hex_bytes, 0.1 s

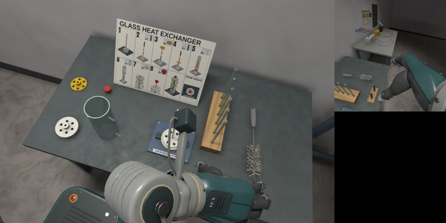R 139 434 83, 30 87 40, 91 -14 -39, 96, tips 15 -12 123, 21 106 124, 4 106 125, -13 107 122, -28 104 102. Base. Camera 918, 4 89 46, 100 -4 0

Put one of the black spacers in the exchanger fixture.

7FC8268218208187F3000800800800800800800800800800800800800800800800800800800
